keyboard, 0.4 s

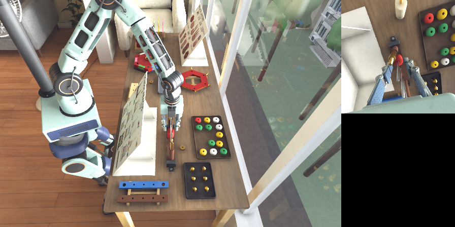R 17 808 622, 0 100 1, 100 0 2, 42. Base. Camera 921, 2 75 66, 100 -2 0

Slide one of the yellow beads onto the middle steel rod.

> d7 r86 w1 e2
